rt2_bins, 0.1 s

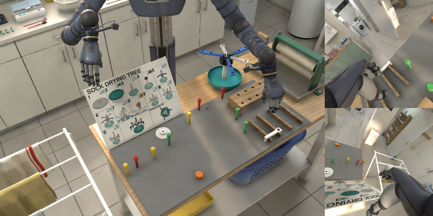R 546 -240 1194, 0 0 -100, 100 0 0, 96, tips 15 -12 123, 21 106 124, 4 106 125, -13 107 122, -28 104 102. L 552 490 987, 0 0 -100, -95 -30 0, 47, tips 15 -15 124, 24 -78 125, 7 -78 125, -10 -40 66, -21 -39 60. Base. Camera 1545 81 1984, -71 -5 -71, -1 100 -5

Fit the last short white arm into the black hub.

0 128 128 128 128 128 128 0 128 128 128 128 128 128 128 128 128 128 128 128 128 128 128 145 132 118 126 128 142 129 128 128 128 128 128 128 128 128 128 128 128 128 128 128 128 128 128 128
